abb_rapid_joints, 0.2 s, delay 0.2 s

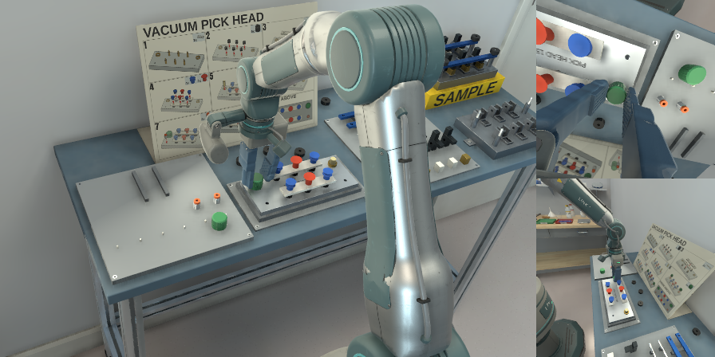R joints 7 27 105 0 48 -5, 556 -67 40, 0 0 -100, 4 100 0, 28. Torso joints 104. Camera -151 403 824, 60 -44 -67, -51 -86 11
MoveAbsJ [7.4,27.3,104.6,0.3,47.9,-5.0], vmax, fine, tool0;
g_MoveTo 28.2;
Set_torso [104.3];

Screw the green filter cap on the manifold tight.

MoveAbsJ [7.3,28.6,102.4,-0.6,48.6,43.4], vmax, fine, tool0;
g_MoveTo 18.3;
